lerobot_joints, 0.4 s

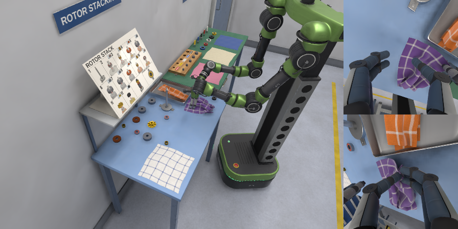R joints 2 -5 106 57 -62 112, 539 -112 60, 33 32 -89, -51 -74 -45, 0, tips 0 -6 142, 12 7 144, -12 7 144. L joints -13 19 90 42 -94 102, 582 28 93, 12 -6 -99, -12 -99 5, 47, tips 0 33 146, 12 -32 147, -12 -32 147. Torso joints 638. Base. Camera 815 1207 1153, -6 -71 -70, -100 6 2
{"right_j1.pos": 2.2, "right_j2.pos": -5.0, "right_j3.pos": 105.5, "right_j4.pos": 56.6, "right_j5.pos": -62.0, "right_j6.pos": 111.5, "right_grip.pos": 0, "right_thumb_x.pos": 0.0, "right_thumb_y.pos": -6.5, "right_thumb_z.pos": 141.8, "right_index_x.pos": 11.5, "right_index_y.pos": 7.3, "right_index_z.pos": 144.4, "right_middle_x.pos": -11.5, "right_middle_y.pos": 7.0, "right_middle_z.pos": 144.3, "left_j1.pos": -12.8, "left_j2.pos": 19.0, "left_j3.pos": 89.9, "left_j4.pos": 41.6, "left_j5.pos": -94.3, "left_j6.pos": 102.3, "left_grip.pos": 37, "left_thumb_x.pos": 0.0, "left_thumb_y.pos": 32.7, "left_thumb_z.pos": 145.8, "left_index_x.pos": 11.5, "left_index_y.pos": -31.6, "left_index_z.pos": 146.6, "left_middle_x.pos": -11.5, "left_middle_y.pos": -31.6, "left_middle_z.pos": 147.0, "t1.pos": 637.9, "forward.pos": 0.0, "left.pos": 0.0, "turn_left.pos": 0.0}

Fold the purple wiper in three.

{"right_j1.pos": 6.3, "right_j2.pos": -7.1, "right_j3.pos": 102.0, "right_j4.pos": 69.4, "right_j5.pos": -60.3, "right_j6.pos": 101.2, "right_grip.pos": 0, "right_thumb_x.pos": 0.0, "right_thumb_y.pos": 10.2, "right_thumb_z.pos": 132.5, "right_index_x.pos": 11.5, "right_index_y.pos": -7.2, "right_index_z.pos": 137.4, "right_middle_x.pos": -11.5, "right_middle_y.pos": -7.0, "right_middle_z.pos": 137.9, "left_j1.pos": -16.7, "left_j2.pos": 23.7, "left_j3.pos": 78.5, "left_j4.pos": 38.2, "left_j5.pos": -89.4, "left_j6.pos": 108.6, "left_grip.pos": 38, "left_thumb_x.pos": 0.0, "left_thumb_y.pos": 32.9, "left_thumb_z.pos": 145.9, "left_index_x.pos": 11.5, "left_index_y.pos": -31.0, "left_index_z.pos": 146.6, "left_middle_x.pos": -11.5, "left_middle_y.pos": -31.9, "left_middle_z.pos": 147.0, "t1.pos": 637.9, "forward.pos": 0.0, "left.pos": -0.1, "turn_left.pos": 0.0}
